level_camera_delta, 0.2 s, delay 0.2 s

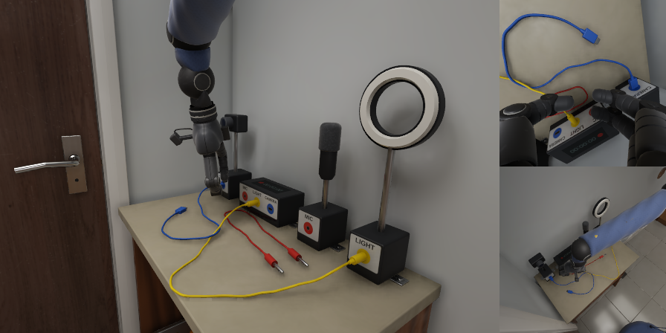R -75 222 706, 15 96 24, -4 -23 97, 27, tips 0 -25 158, 15 24 160, -15 24 160. Base. Camera 304, 0 23 97, 100 -2 0

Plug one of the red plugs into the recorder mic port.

R521503443505534503499t500500500i500500500m500500500 B500500500
